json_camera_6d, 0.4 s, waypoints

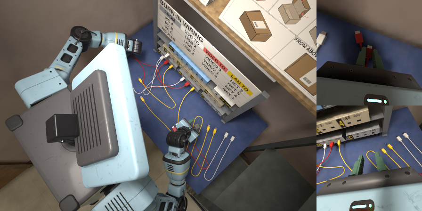R 201 96 1037, 57 -29 77, 66 72 -22, 33. L -223 -376 1304, -45 -19 88, 69 -70 20, 19. Base. Camera 1166, 0 -28 -96
{"right": {"position": [0.201, 0.096, 1.037], "rotation": [0.488, -0.633, -0.601, 0.657, 0.720, -0.225], "gripper": 0.033}, "left": {"position": [-0.223, -0.376, 1.304], "rotation": [-0.573, -0.691, -0.441, 0.688, -0.698, 0.200], "gripper": 0.019}, "base": [0.000, 0.000, 0.000]}

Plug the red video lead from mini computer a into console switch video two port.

{"right": {"position": [0.202, 0.095, 1.038], "rotation": [0.488, -0.633, -0.601, 0.657, 0.720, -0.225], "gripper": 0.033}, "left": {"position": [-0.196, -0.366, 1.261], "rotation": [-0.486, -0.764, -0.424, 0.787, -0.594, 0.168], "gripper": 0.009}, "base": [0.000, 0.000, 0.000]}
